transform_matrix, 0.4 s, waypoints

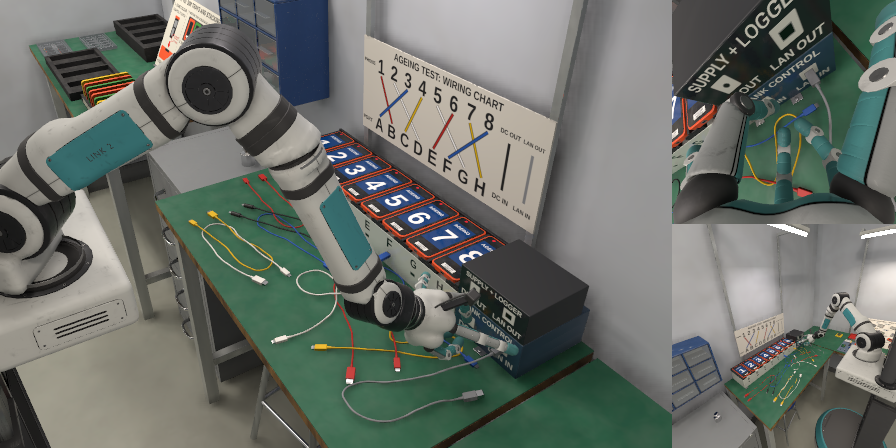R 670 -269 81, 77 1 -64, -64 -1 -77, 28, tips 0 -22 146, 113 -37 129, 13 18 147, -13 18 147, -113 -37 129. Base. Camera 74 -844 861, 42 71 -57, 86 -52 -1
matrix: 0.016 -0.641 0.767 0.670 -1.000 -0.008 0.014 -0.269 -0.003 -0.768 -0.641 0.081; gripper: 0.028; thumb: 0.000 -0.022 0.146; index: 0.113 -0.037 0.129; middle: 0.013 0.018 0.147; ring: -0.013 0.018 0.147; little: -0.113 -0.037 0.129
base: 0.000 0.000 0.000

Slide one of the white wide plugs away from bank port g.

matrix: 0.015 -0.641 0.767 0.670 -1.000 -0.008 0.013 -0.269 -0.002 -0.768 -0.641 0.081; index: 0.112 -0.036 0.129; little: -0.113 -0.036 0.129
base: -0.002 0.108 -0.002
